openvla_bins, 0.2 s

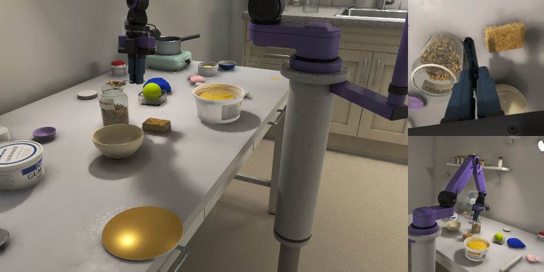R -197 -165 1072, -6 96 26, 95 14 -28, 10. Camera 462, 0 -90 -43

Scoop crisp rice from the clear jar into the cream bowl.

127 145 107 142 112 117 0
